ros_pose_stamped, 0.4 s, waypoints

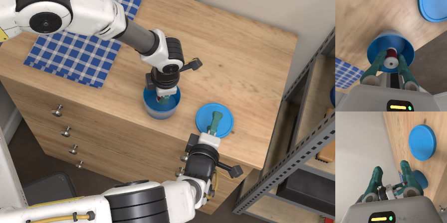R 604 -85 122, 67 67 -31, -22 -22 -95, 40. L 537 59 72, -1 0 -100, -24 -97 0, 19. Camera 275 -356 1078, 23 33 -91, 90 -43 7
right_pose: {position: {x: 0.6038, y: -0.0846, z: 0.1215}, orientation: {x: -0.749, y: 0.310, z: -0.225, w: 0.542}}
right_gripper: {position: 0.0403}
left_pose: {position: {x: 0.5375, y: 0.0594, z: 0.0721}, orientation: {x: 0.992, y: -0.123, z: -0.003, w: 0.002}}
left_gripper: {position: 0.0192}

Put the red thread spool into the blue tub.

right_pose: {position: {x: 0.6037, y: -0.0842, z: 0.1215}, orientation: {x: -0.748, y: 0.309, z: -0.225, w: 0.542}}
left_pose: {position: {x: 0.5377, y: 0.0600, z: 0.0365}, orientation: {x: 0.992, y: -0.123, z: 0.001, w: 0.001}}
left_gripper: {position: 0.0422}
